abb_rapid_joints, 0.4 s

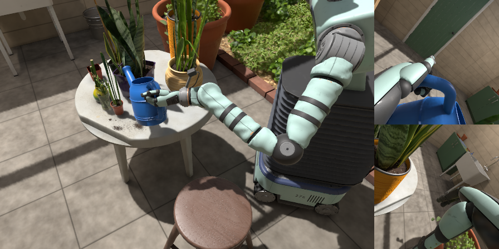R joints 60 100 -14 106 116 -92 58, 562 -393 961, 0 0 -100, 100 0 0, 81, tips 13 -10 103, 18 89 104, 3 90 105. L joints 32 50 -9 108 155 52 -36, 687 341 818, 89 -46 -3, -44 -88 17, 0, tips 45 -84 66, 18 -42 70, 4 -41 59. Torso joints 83. Camera 385 978 1366, 18 -67 -72, -97 -25 -1
T_ROB_R: MoveAbsJ [60.3,100.3,-13.6,105.5,115.9,-92.0,57.7], vmax, fine, tool0;
T_ROB_R: g_MoveTo 80.6;
T_ROB_R: Set_thumb [12.6,-10.3,103.3];
T_ROB_R: Set_index [17.8,89.0,104.3];
T_ROB_R: Set_middle [3.4,89.6,105.3];
T_ROB_L: MoveAbsJ [32.3,50.2,-8.7,108.3,155.1,51.5,-36.2], vmax, fine, tool0;
T_ROB_L: g_MoveTo 0.0;
T_ROB_L: Set_thumb [45.5,-83.9,65.5];
T_ROB_L: Set_index [18.1,-41.7,69.8];
T_ROB_L: Set_middle [4.1,-41.3,58.6];
Set_torso [82.8];

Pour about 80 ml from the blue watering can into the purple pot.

T_ROB_R: MoveAbsJ [60.0,100.6,-13.4,105.6,115.9,-91.7,57.6], vmax, fine, tool0;
T_ROB_L: MoveAbsJ [33.0,51.0,-9.1,108.9,156.1,52.8,-36.9], vmax, fine, tool0;
T_ROB_L: Set_thumb [45.7,-83.9,65.5];
T_ROB_L: Set_index [18.2,-41.8,65.7];
T_ROB_L: Set_middle [4.1,-42.1,56.3];
